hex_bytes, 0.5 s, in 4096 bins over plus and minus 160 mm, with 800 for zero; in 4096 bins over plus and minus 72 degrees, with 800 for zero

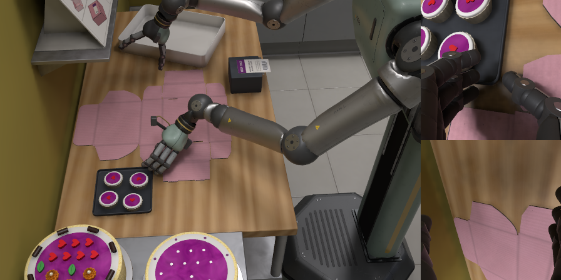R -255 1054 1415, -52 85 -3, 85 53 3, 126, tips 0 -76 145, 23 74 147, 0 74 146, -23 74 147. L -197 1145 988, -65 65 -38, -14 39 91, 24, tips 0 22 145, 23 -20 146, 0 -20 146, -23 -20 146. Base. Camera 1992, -1 73 69, 100 2 0

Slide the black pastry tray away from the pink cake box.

8008008008008008000008008008008008008008008008008008008008227D584A800800800CF3800800800800800800800800800800800800800800800
